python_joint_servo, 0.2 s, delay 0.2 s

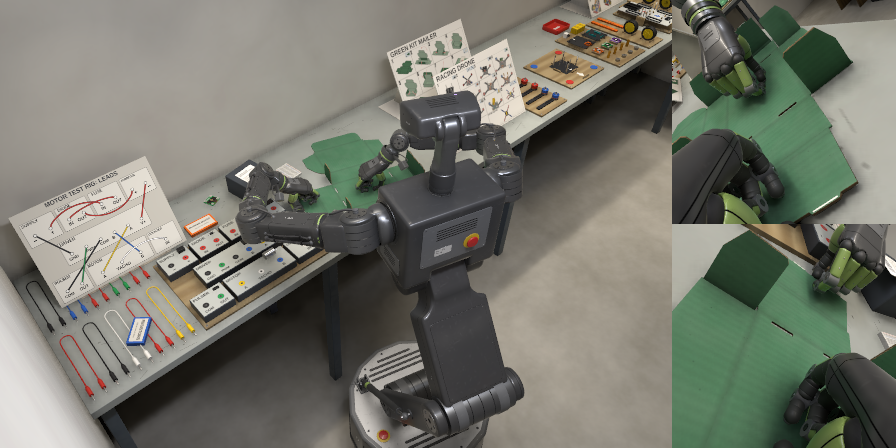R joints 72 33 -87 88 94 -49 -31, 492 -39 845, 0 1 -100, 20 98 1, 5, tips 17 32 103, 18 61 104, 7 43 73, -10 40 65, -21 39 59. L joints 70 46 -82 71 125 -66 -81, 510 197 853, -1 -16 -99, 3 99 -16, 10, tips 17 -29 106, 18 -64 107, 6 -44 74, -10 -40 66, -22 -39 59. Torso joints 408. Base. Camera -917 671 2212, 67 -27 -69, -41 -91 -3
right.servo_j([1.262, 0.572, -1.524, 1.527, 1.639, -0.850, -0.542])
right.gripper.move(0.005)
right.move_thumb(0.017, 0.032, 0.103)
right.move_index(0.018, 0.061, 0.104)
right.move_middle(0.007, 0.043, 0.073)
right.move_ring(-0.010, 0.040, 0.065)
right.move_little(-0.021, 0.039, 0.059)
left.servo_j([1.220, 0.802, -1.432, 1.241, 2.186, -1.148, -1.414])
left.gripper.move(0.010)
left.move_thumb(0.017, -0.029, 0.106)
left.move_index(0.018, -0.064, 0.107)
left.move_middle(0.006, -0.044, 0.074)
left.move_ring(-0.010, -0.040, 0.066)
left.move_little(-0.022, -0.039, 0.059)
torso.move(0.408)
base.move(0.000, 0.000, 0.000)

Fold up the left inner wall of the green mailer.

right.servo_j([1.239, 0.566, -1.537, 1.506, 1.634, -0.843, -0.560])
right.gripper.move(0.010)
right.move_thumb(0.017, 0.029, 0.106)
right.move_index(0.017, 0.065, 0.108)
left.servo_j([1.221, 0.806, -1.408, 1.252, 2.207, -1.155, -1.407])
left.gripper.move(0.011)
left.move_thumb(0.017, -0.028, 0.107)
left.move_index(0.018, -0.065, 0.108)
left.move_little(-0.021, -0.039, 0.060)
